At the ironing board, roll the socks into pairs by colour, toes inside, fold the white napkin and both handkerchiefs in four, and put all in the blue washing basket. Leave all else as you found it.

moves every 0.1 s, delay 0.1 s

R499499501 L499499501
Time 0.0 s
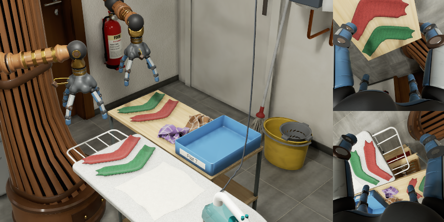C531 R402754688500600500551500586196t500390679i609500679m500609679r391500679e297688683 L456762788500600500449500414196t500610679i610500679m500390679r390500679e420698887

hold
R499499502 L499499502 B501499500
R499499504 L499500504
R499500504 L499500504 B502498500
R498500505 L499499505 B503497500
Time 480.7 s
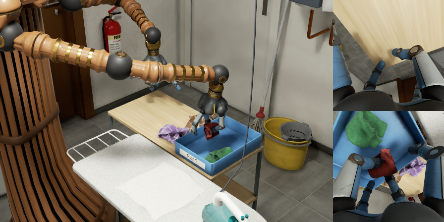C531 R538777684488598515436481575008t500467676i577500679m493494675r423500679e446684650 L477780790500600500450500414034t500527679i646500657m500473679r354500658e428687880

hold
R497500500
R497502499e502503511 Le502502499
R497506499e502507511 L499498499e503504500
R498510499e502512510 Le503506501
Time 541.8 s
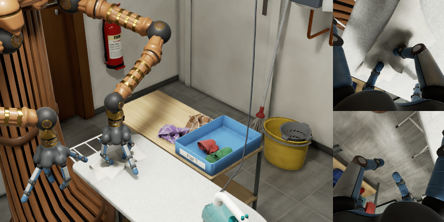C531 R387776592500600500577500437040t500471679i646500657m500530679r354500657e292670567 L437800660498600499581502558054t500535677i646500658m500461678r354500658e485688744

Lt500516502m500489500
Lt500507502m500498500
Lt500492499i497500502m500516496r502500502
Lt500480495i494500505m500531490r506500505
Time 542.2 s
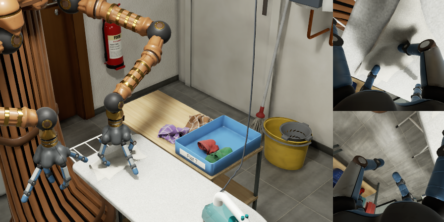C531 R387776591500600500577500437040t500471679i646500657m500530679r354500657e292670567 L437800660499600499581502558076t500546677i646500658m500451678r354500658e485688744

Lt500476491i492500507m500536485r510500508
Lt500482493i492500506m500525489
Lt500514506i505500495m500481509r494500495
hold
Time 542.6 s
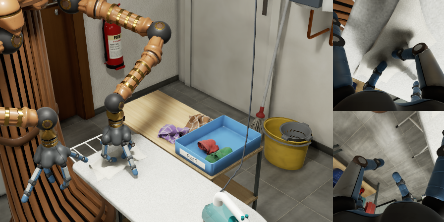C531 R387776591500600500578500437040t500471679i646500657m500530679r354500657e292669567 L438801660498600499581502558016t500522669i637500665m500486665r363500665e485688744

Li509500493
Lt500510503
Lt500508502
Lm500496501
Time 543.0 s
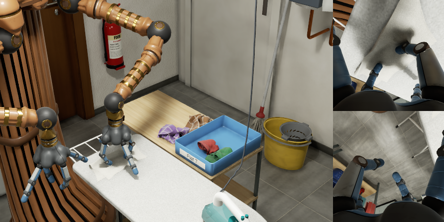C531 R387776591500600500577500437040t500471679i646500657m500530679r354500657e292670567 L437800660498600499581502558058t500537677i646500657m500460678r354500658e485688744

Lt500508501
Lt500507501m500496501
Lt500507502
L500499501500500499500t500509502m499492501
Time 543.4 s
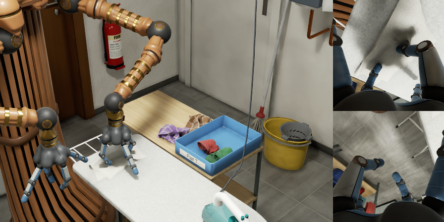C531 R387776591500600500577500437040t500471679i646500657m500530679r354500657e292670567 L437800660498600499581502558064t500542677i646500658m500459678r354500658e485688744

L500494501501500498500t500509502m499491501
L500488499502500497500t500507502
L500483495504500495500t500499501m500499500
L501483488505500493500t500496500m500503500
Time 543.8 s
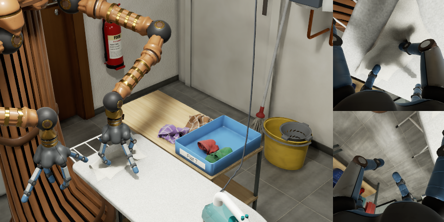C531 R387776592500600500578500437040t500471679i646500657m500530679r354500657e292669567 L438797659502600501581498558081t500551679i646500658m500451679r354500658e484684740

L504487476506500492500e484487458
L504493469506500492500e478491452
L500500469505500493500t500499500e477499459
L497504476503500495500e479504467
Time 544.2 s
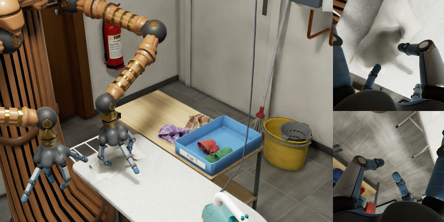C531 R387776591500600500577500437040t500471679i646500657m500530679r354500657e292669567 L439793648513599510580484558073t500547679i646500658m500454679r354500658e476681722

L497505485501500497500
L497504492500500498500
L498502498
hold
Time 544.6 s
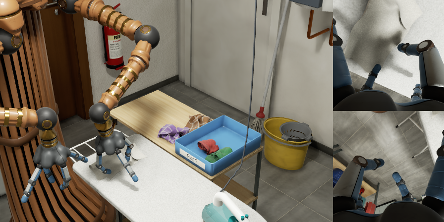C531 R387775592500600500578500437040t500471679i646500657m500530679r354500657e292670567 L438795641517598513579479557073t500546679i646500658m500454679r354500658e471682716

L500500501
hold
hold
L500501501
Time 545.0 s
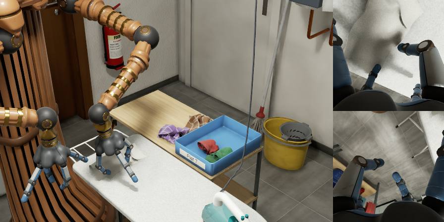C531 R387776591500600500577500437040t500471679i646500657m500530679r354500657e292670567 L438795641517598512579479557073t500546679i646500658m500454679r354500658e471682716

L502503500
R499499501 L503506500
R498499500 L502507499
R496499498 L499504499
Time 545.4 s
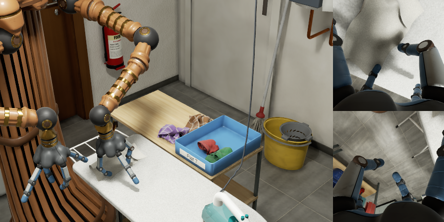C531 R387776591500600500577500437040t500471679i646500657m500530679r354500657e292669567 L440798641517598513579479557073t500546679i646500658m500454679r354500658e471684716

R493499497 L496501498499500501500
R491499495 L493501497m500499500
R490499493 L492501496499500501500
R489499492 L491500495m500497501
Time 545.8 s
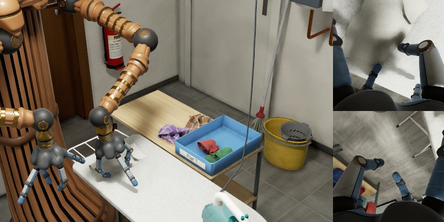C531 R384775588500600500578500437040t500471679i646500657m500530679r354500657e288668569 L437798639515598511580481557070t500546679i646500658m500457678r354500658e470685715

R489499493e494491503 L490500496499500501500
R490499493e497486501 L490500497498500501500m500496501
R491499494e499484500 L490500498498500501500
R492499495e501483499 L490501499499500502500m500495501
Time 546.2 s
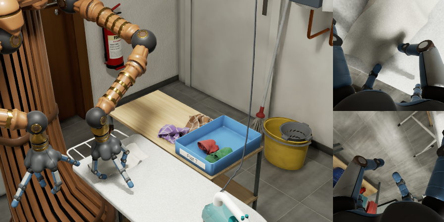C531 R379776585500600500578500437040t500471679i646500657m500530679r354500657e285662570 L433799637514599510580483558070t500546679i646500658m500456678r354500658e469686714

R493499495e500488499 L489501500
R495499497e499495501 L489500502499500501500m500494502
R496499498e499496500 L490500503m501494502
R497499499 L494500503
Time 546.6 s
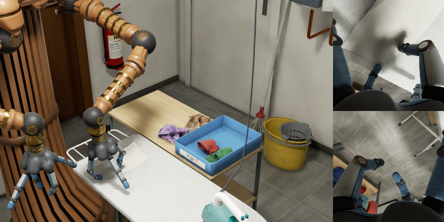C531 R377776583500600500578500437040t500471679i646500657m500530679r354500657e285658571 L429799637512599509580485558071t500546679i646500658m499455678r354500658e468687714

L496500502m502494502
L497501502
hold
R499499502
Lm503494502
